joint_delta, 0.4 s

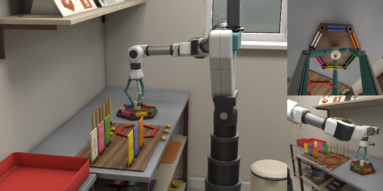R joints 53 61 -51 68 -108 87 -3, 556 -484 66, -2 0 -100, -100 -9 2, 30, tips 0 -20 198, 19 12 199, -18 11 199. Torso joints 361. Base. Camera -195 1854 793, 28 -92 -27, -96 -29 -1

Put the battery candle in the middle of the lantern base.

R494496498494498490498485t500517495i474485490m526487490 B500500500
